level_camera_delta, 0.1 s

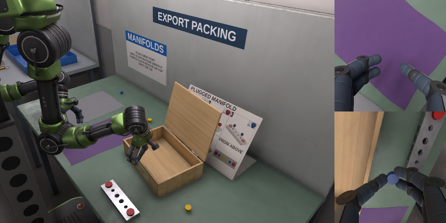R -121 739 793, -23 97 -6, -55 -18 -82, 10, tips 0 -12 145, 12 14 146, -12 15 146. L -456 766 1083, 36 93 -5, -31 7 -95, 30, tips 0 24 146, 12 -22 146, -12 -23 147. Base. Camera 871, 0 54 84, 100 -1 0

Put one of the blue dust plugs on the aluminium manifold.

R493525435501513490490t500511496i500492497m500490496 L500500500500500500501t500500500i500500500m500500500 B500500500
